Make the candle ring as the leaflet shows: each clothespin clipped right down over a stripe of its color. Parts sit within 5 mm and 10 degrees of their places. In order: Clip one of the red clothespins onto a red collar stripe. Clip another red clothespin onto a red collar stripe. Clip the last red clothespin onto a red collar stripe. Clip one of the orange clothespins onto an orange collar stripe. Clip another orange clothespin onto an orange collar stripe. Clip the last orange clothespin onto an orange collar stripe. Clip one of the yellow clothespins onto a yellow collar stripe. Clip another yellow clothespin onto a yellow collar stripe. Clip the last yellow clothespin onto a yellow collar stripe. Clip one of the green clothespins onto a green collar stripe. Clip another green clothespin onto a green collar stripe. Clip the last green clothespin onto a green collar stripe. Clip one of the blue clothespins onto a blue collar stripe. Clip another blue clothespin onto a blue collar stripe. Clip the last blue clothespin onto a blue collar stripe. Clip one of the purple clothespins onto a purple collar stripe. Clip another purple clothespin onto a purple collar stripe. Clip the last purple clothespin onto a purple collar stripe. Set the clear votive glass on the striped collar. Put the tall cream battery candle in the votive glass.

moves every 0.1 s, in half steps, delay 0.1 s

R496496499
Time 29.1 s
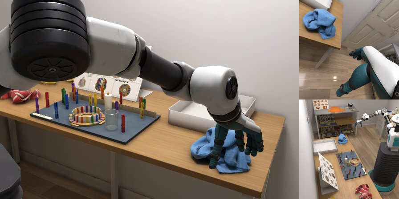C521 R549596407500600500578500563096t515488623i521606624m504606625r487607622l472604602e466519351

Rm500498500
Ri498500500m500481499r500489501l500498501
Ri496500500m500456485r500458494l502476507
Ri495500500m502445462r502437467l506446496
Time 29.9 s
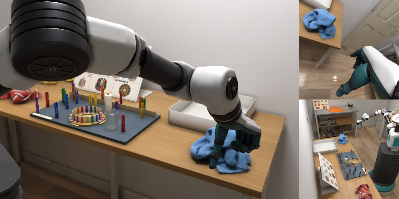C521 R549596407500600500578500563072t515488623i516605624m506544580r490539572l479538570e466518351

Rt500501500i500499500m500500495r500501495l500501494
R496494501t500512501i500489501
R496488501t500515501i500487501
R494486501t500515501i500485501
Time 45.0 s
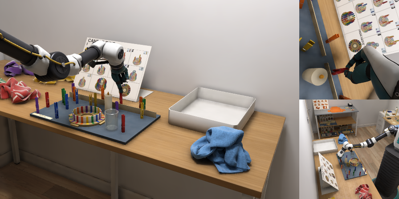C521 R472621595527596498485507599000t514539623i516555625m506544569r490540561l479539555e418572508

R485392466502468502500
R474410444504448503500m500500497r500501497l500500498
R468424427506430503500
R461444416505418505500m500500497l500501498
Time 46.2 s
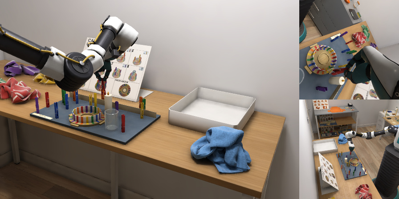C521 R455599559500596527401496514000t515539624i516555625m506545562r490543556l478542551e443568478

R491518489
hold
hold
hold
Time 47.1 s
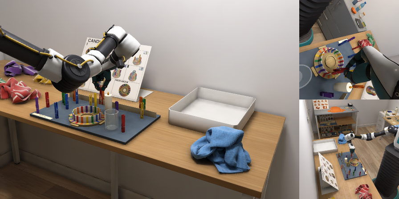C521 R454609557494597524400493503000t515538624i516555625m506545562r490543556l478542551e440571482

R498528498
R498518498
R498518498
R496530497
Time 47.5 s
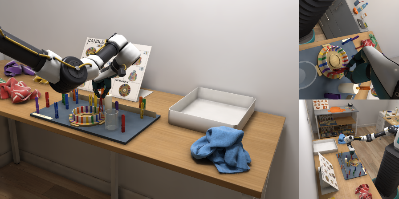C521 R454616557492597523400492501000t515538624i516555625m506545562r490543556l478542551e437572484

R496538497
R496530497
hold
hold
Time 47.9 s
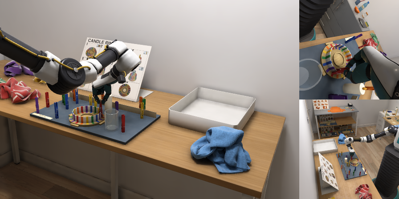C521 R454623557492597523400491501000t516538624i516555625m506545562r490543556l478542551e435574486

hold
Rt501509497i502490496
Rt500503499i500497499
Rt500499500i500501500
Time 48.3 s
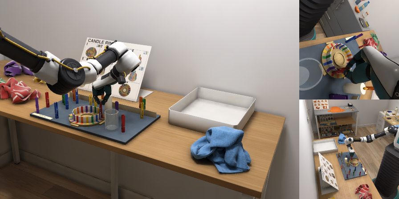C521 R454623557492597523400492501000t515538624i516555625m506545562r490543556l478542551e435574486

Rt500497500i499503500
Rt500495500i499504500
Rt500491500i499509500m500499505r500498504l501498503
Rm500499504r500499503l500499503
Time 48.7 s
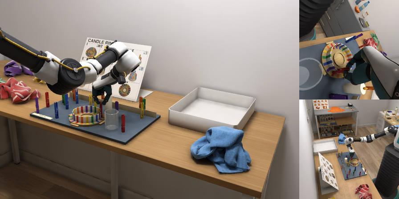C521 R454623557492597523400492501004t515534624i516559625m506545562r490543556l478542551e435574486

Rm500499508r500498507l501498505
Rm500500505r500499504l500499503
Rm500501504r500500504
R498494498m500500502r500500502l500500502
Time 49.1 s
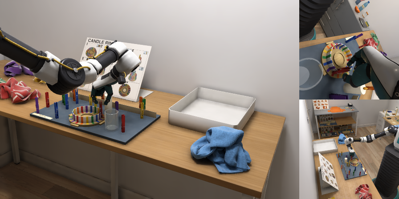C521 R454623557492597523400492501013t515527624i515567625m506544570r490541562l478540556e435574486

R498482498m500500502r500500502
R501468496500500498500m500500503r500499503l501499503
R515450478501496496500t500504500i500495499m500500502r500499501
R535446454503488492500t500502500i500497500m500500502r500499501
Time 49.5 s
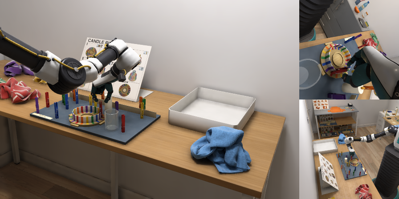C521 R454620557493597523400493501013t515527624i515567625m507544573r490540566l479539559e436573485

R561462424504480488500t500504499i501495499m499500500
R581488400504474486500t500499500i500501500m500500501
R590506392504472484500t500504499i500496499m500500499r500500499l500501499
R585512399504472486500t501509498i501492498m500500497r500500497l501501498
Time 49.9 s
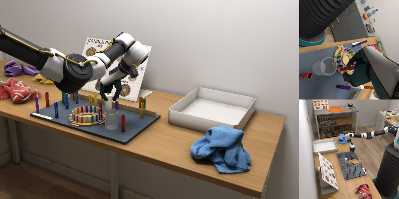C521 R467615543497597525401500488008t515530624i516563625m506544574r490540566l479539559e444568476

R565512422502478488500t501513496i502487496l501500497
R542510447501484492500t499496501i499505501m500500502r500500501l500500501
R518506474t499491503m500500502
Rm500500502l500500502
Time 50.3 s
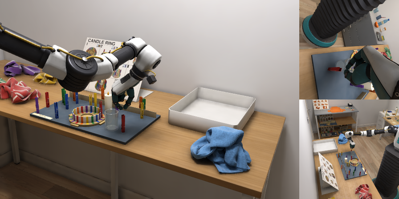C521 R479617529500596527404507475000t515536622i516558624m506543573r490540564l479539558e448564469

hold
hold
hold
R491492507498520498500t500502500
R486488514494542497500t501507499i501497500
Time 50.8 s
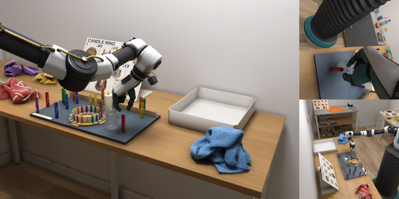C521 R480618529500596527404507474010t515529625i515564625m506544574r490540566l479539559e448564468

R481486522490564497500t500502500i500498501
R476488525488578498500t500506499i500496499
R476490527488584500500t500498500i499500500
R478490525490586503500t500498500i500501500
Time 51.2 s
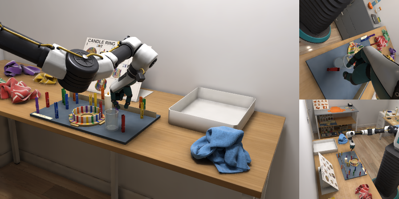C521 R477616532511598519401509509004t515534624i515561625m506543574r490540566l479539559e451561460

R482492526490586503500
R485494522489584505500
R487496520491582507500
R490496517493582507500
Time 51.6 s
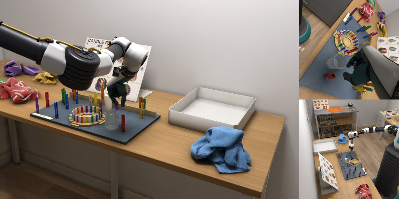C521 R474616536515599503420510560006t515532624i516562625m506544574r490540566l479539559e453556452

R490494515495580509500
R490494513495578509500
R493496509495578509500
R495498507497578510500
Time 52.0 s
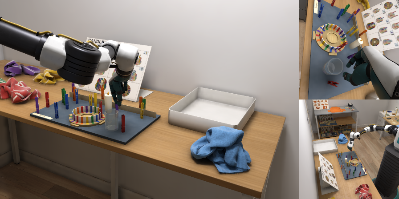C521 R473615539508599492461511591006t515532624i516562625m506544574r490540566l479539559e455551447

R495498505498580512500
R495496503500580512500
R498496500500580512500
R499498496502580512500
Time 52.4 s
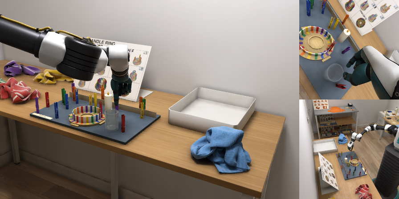C521 R472615540496599489510512599006t515532624i516562625m506544574r490540566l479539559e455548444

R499498494504582513500
R499498492506582513500
R500498488507582511500
R500498486507582509500
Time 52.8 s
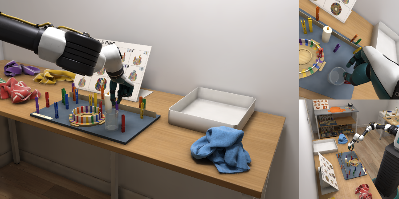C521 R472615539483599497558513581006t515532624i516562625m506544574r490540566l479539559e456545442

R500498484509584509500
R499498482511584510500
R501500478513586506500
R501500476514586504500
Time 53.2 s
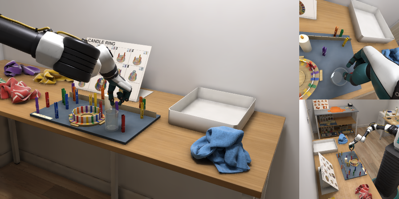C521 R472615537479597513591514540006t515532624i516562625m506544574r490540566l479539559e454550440

R500500474514586504500
R500500474512586502500
R500502474512586500500
R500504474512586498500
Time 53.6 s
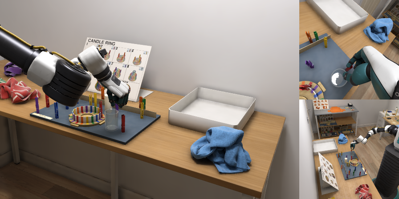C521 R473616532490595531598515486006t515532624i516562625m506544574r490540566l479539559e447566439

R502504472512582498500
R502504474511576495500
R501504478507560495500
R500504486505542497500
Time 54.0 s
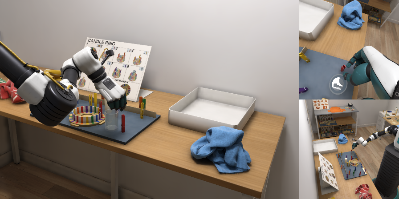C521 R475616527511591539578517439006t515532624i516562625m506544574r490540566l479539559e436582446

R499502492502522498500
hold
hold
hold
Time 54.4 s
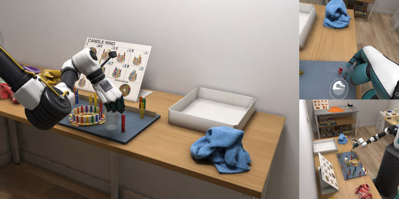C521 R475617525520590538564517426006t515532624i516562625m506544574r490540566l479539559e432586449

hold
hold
R499498504
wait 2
R498498502
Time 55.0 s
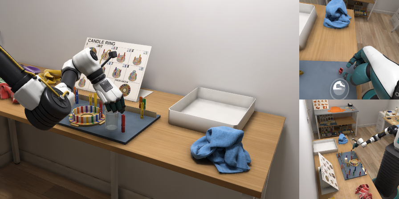C521 R475617526520590538565517426006t515532624i516562625m506544574r490540566l479539559e432586450

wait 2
R503506506
R509516511498502500500
R512530516
R512534516t500504500i500496500
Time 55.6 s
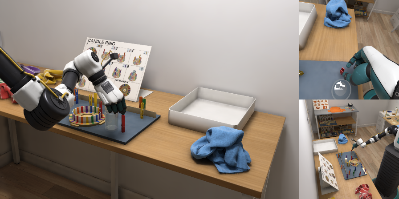C521 R477620527520591537564517425006t515532624i516562625m506544574r490540566l479539559e430587451

R509530511
R503516505500502500500t500504500i501495500
R500506500t500504500i501495500
Rt500503499i500496499
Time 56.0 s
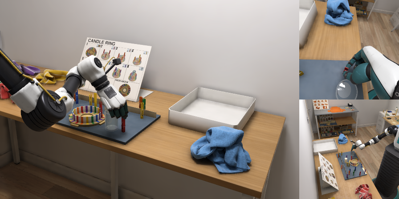C521 R478625529520591537563517425002t515535624i516559626m506543574r490540566l479539559e427590455

Rt501509497i501491497m500500498r500501498l500500498
Rt501515494i502487494m500500497r500500497
Rm500500497r500500497l501500497
R498492502t502515495i503486495m500500497r500500497
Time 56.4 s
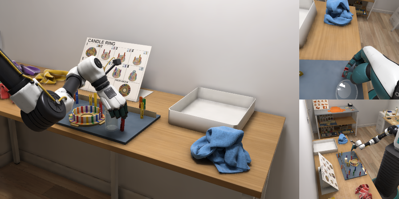C521 R478625529520591537563517424000t515538623i516556625m506544572r490540563l479539557e427591455

R496484501502498500500t502513496i502487495m500500497r500500497l501501498
R497460504t502512496m500500497r500500497l501501498
R498430502m500500497r500500497l500500498
R499404510500490500500m500500497l500500498
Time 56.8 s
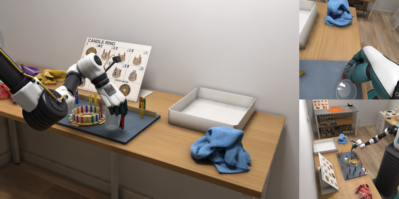C521 R478621529520591538564517425000t515539623i516556625m506544568r490540560l479540555e428589454

R497390524498474500500m500500497r500501497l500500498
R496398542496452497500
R492426555497432495500m500500497l500501498
R489456563497420495500
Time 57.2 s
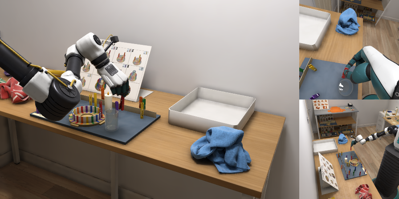C521 R478602534513591540578516440000t515539623i516555625m507544565r490541557l479540552e437581455

R485474563499418494500m500501498r499501499l500501499
R481480562499418494500
R476486559501416492500
R472490559501416494500r500502499l500501500
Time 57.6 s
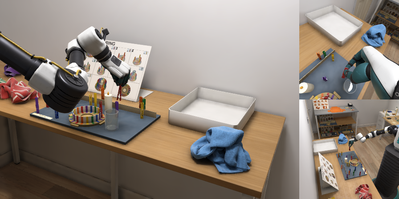C521 R475598546494592540599512488000t515539623i516555625m507545563r490542556l478541551e444573451

R468494556503416494500
R464496554503416494500
R461498549505418493500
R455498546505418495500
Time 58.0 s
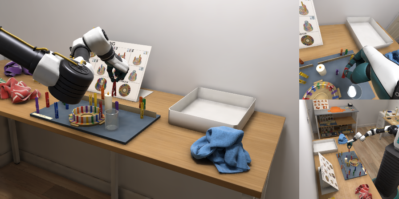C521 R468597555477592532591508541000t515539623i516555625m507545563r490543556l478542551e448566449

R454500542505420495500
R452502540506422497500
R451504535506426497500
R445504533506426497500
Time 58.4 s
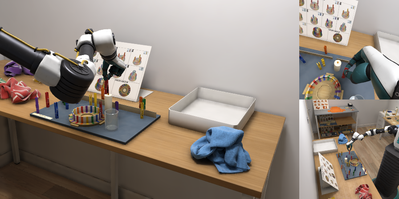C521 R459597563466592520558503581000t515539623i516555625m507545563r490543555l478542551e448566452

R441504530506426497500
R436506527506424499500
R430508524506422499500
R422508521508418499500
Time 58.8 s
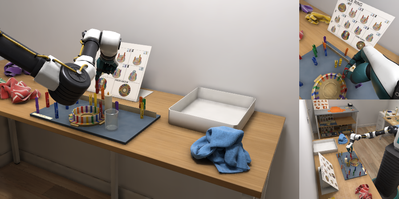C521 R448599567461592506513499599000t515539623i516555625m507545563r490543555l478542551e444572463

R421508519508418501500
R427508516506428501500t503511496
R442508510504446501500
R463506503502468500500
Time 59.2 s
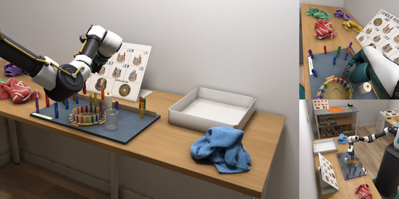C521 R434601571462592490464495593000t516539623i516555625m507545563r490543555l478542551e435577480

R482502499502486500500
hold
hold
hold
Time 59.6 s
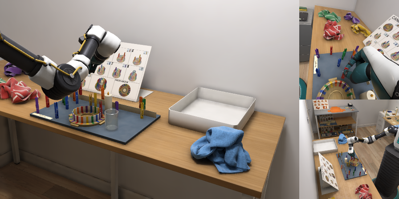C521 R431602571462592488455494589000t516539623i516555625m507545563r490543555l478542551e432578485

R498496498
R498508498496498499500
R502530498492492497500
R500550500490490497500
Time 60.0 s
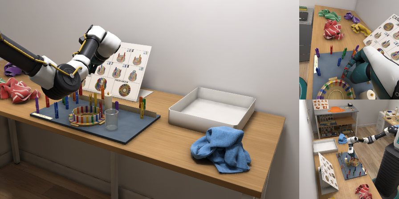C521 R431603571463592486454495589000t516539623i516555625m507545563r490543555l478542551e432578485

R500558500493490495500
R498550500
R498536498498498498500
R498522498
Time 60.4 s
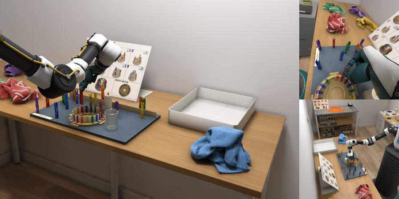C521 R432614571466592480450500586000t516539623i516555625m507545563r490543555l478542551e427580490

R498518498
R498524498
R498536498
R496536497
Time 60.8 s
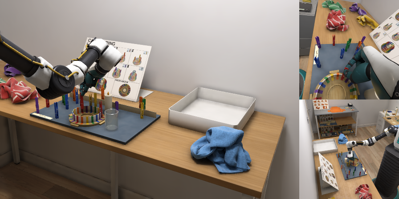C521 R432619571466592480450500586000t516539623i516555625m507545563r490543555l478542551e426581490

hold
hold
R498498498
Rt500511496
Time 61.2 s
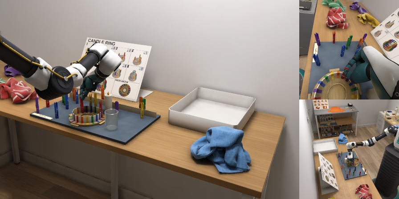C521 R432623571466592480450500586000t517539623i516555625m507545563r490543555l478542551e425581491

hold
Rt500508497i502490496
Rt500503499i500497499
Rt500499500i500501500
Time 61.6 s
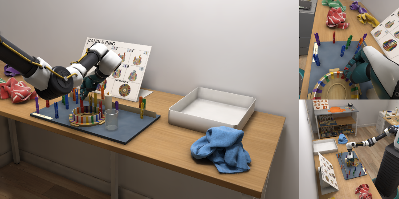C521 R432623571466592480450500586000t516538623i516556625m507545563r490543555l478542551e425581491

Rt501498500i500502500
Rt501496500i500504500
Rt500492500i499508500m500499505r500498504l501498503
Rt499492500i499508500m500499504l500499503
